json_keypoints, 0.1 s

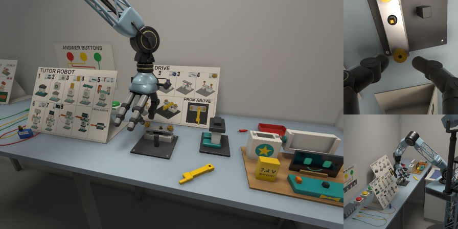R 686 47 101, -5 0 -100, -100 -5 5, 34, tips 0 -30 176, 30 125 157, 0 28 178, -30 125 157. Base. Camera 248 -341 369, 78 48 -41, 53 -85 0
{"arm": {"points": [691.2, 47.2, 221.1, 712.6, 48.7, 100.0, 658.4, 45.9, 102.5], "thumb": [0.0, -30.0, 175.9], "index": [30.3, 124.6, 157.0], "middle": [0.0, 27.6, 178.2], "ring": [-30.3, 124.9, 156.8]}, "base": [0.0, 0.0, 0.000]}

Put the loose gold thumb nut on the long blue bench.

{"arm": {"points": [687.6, 45.9, 208.5, 713.0, 44.2, 88.1, 658.4, 47.9, 89.0], "thumb": [0.0, -30.1, 175.9], "index": [30.3, 124.7, 156.9], "middle": [0.0, 27.5, 178.0], "ring": [-30.3, 125.7, 156.6]}}
